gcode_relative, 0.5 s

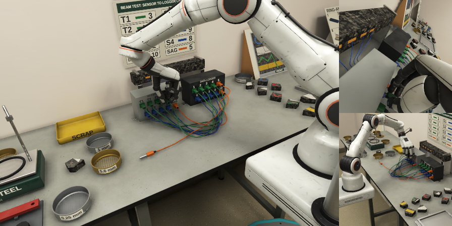R 646 215 95, 3 0 -100, 1 -100 0, 9, tips 21 51 177, 33 81 178, 9 81 178, -14 61 79, -31 60 72. Base. Camera -204 583 539, 80 -35 -49, -44 -89 -9

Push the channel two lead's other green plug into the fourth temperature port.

G91 G1 X9.5 Y0.3 Z-0.2 A-0.1 B0.2 C-1.5 S0.0
